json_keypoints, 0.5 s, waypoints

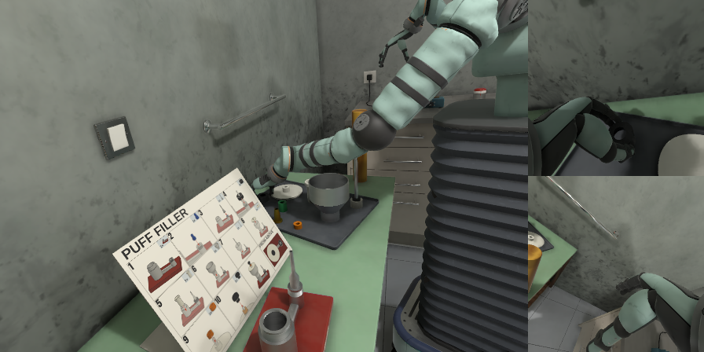R 378 -223 398, 0 0 -100, 100 0 0, 81, tips 13 -10 103, 18 89 104, 3 90 105. L 605 331 46, 35 -31 -88, -67 -74 0, 37, tips 13 -14 105, 18 -62 106, 4 -63 105. Base. Camera -59 957 489, 66 -65 -38, -73 -67 -13
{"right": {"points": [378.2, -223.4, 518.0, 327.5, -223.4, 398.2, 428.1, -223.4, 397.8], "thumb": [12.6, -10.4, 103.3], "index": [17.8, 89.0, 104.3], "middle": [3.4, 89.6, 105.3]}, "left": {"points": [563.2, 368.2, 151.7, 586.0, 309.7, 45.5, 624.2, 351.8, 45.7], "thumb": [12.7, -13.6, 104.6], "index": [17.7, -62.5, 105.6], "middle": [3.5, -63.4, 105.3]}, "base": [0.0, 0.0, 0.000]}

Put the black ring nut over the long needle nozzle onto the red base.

{"right": {"points": [377.8, -223.1, 518.1, 327.1, -223.3, 398.3, 427.7, -223.3, 398.0], "thumb": [12.6, -10.3, 103.3]}, "left": {"points": [486.4, 391.7, 224.4, 524.1, 345.0, 118.5, 545.5, 380.5, 118.6], "thumb": [13.8, -27.8, 102.1], "index": [17.6, -54.0, 103.6], "middle": [3.5, -57.3, 104.3]}}
